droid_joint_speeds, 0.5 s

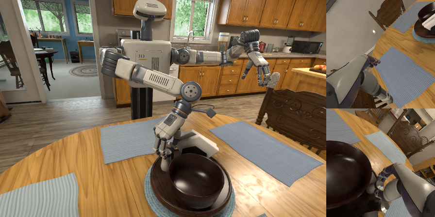R joints 94 0 -107 53 -108 98 -59, 673 -61 125, 0 0 -100, 37 -93 0, 23, tips 15 28 124, 24 66 125, 7 67 125, -10 43 56, -22 42 51. L joints 12 87 17 112 84 -83 21, 462 454 305, 0 0 -100, -100 0 0, 96, tips 15 12 123, 21 -106 124, 4 -106 125, -13 -107 122, -28 -104 102. Torso joints 618. Base. Camera 1091 -235 512, -85 30 -43, 31 95 5

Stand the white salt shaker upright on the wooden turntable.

[0.00, 0.00, 0.00, 0.00, 0.00, 0.00, 0.00, 0.65, -0.002, -0.022, 0.003, 0.002, 0.017, 0.002, 0.000, 0.017, 0.001, 0.000, 0.000, 0.000, 0.000, 0.000, 0.000, 0.00, 0.00, 0.00, 0.00, 0.00, 0.00, 0.00, 0.00, 0.000, 0.000, 0.000, 0.000, 0.000, 0.000, 0.000, 0.000, 0.000, 0.000, 0.000, 0.000, 0.000, 0.000, 0.000, 0.000, 0.000, 0.000, 0.000]
